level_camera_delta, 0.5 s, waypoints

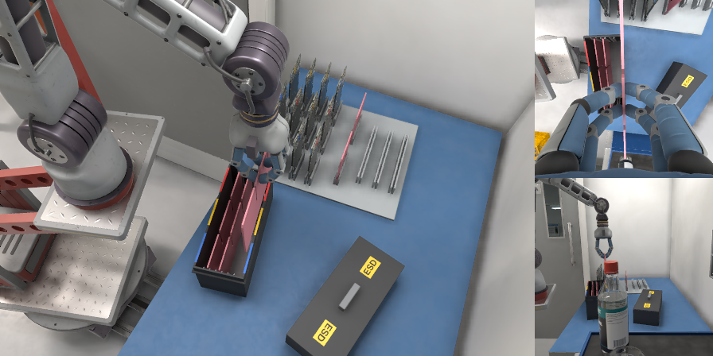R -13 630 430, 1 100 1, 97 -1 -24, 0, tips 18 -7 146, 18 7 146, -18 6 146, -18 -7 146. Base. Camera 916, 0 84 54, 100 0 0

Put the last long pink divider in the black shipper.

R467547483500500501500t500512494i500481490m500482491r500519490 B501500500
